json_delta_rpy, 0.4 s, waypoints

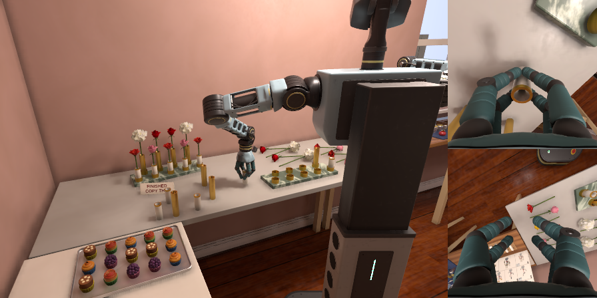R 502 -388 1136, 0 0 -100, 0 100 0, 32, tips 19 -24 131, 19 24 131, -19 24 131, -19 -24 131. L 344 383 857, 0 0 -100, -64 -76 0, 0, tips 19 6 131, 19 -9 131, -19 -9 132, -19 9 131. Base. Camera -831 439 1442, 93 4 -35, 3 -100 -3

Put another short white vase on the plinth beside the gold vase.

{"right": {"position": {"x": -0.4, "y": -0.3, "z": 0.1}, "thumb": {"thumb_x": 0.0, "thumb_y": 0.7, "thumb_z": 0.1}, "index": {"index_x": 0.0, "index_y": 0.1, "index_z": 0.2}, "middle": {"middle_x": 0.0, "middle_y": 0.1, "middle_z": 0.2}, "ring": {"ring_x": 0.0, "ring_y": -0.1, "ring_z": 0.2}}, "left": {"position": {"x": 19.3, "y": -59.9, "z": 41.0}, "rotation": {"roll": 0.0, "pitch": 0.1, "yaw": 0.0}, "thumb": {"thumb_x": 0.0, "thumb_y": -9.1, "thumb_z": -4.0}, "index": {"index_x": 0.0, "index_y": 12.6, "index_z": -6.1}, "middle": {"middle_x": 0.0, "middle_y": 14.2, "middle_z": -6.6}, "ring": {"ring_x": 0.0, "ring_y": -12.7, "ring_z": -6.1}}, "base": {"forward": 0.0, "left": 0.2, "turn_left": 0.0}}
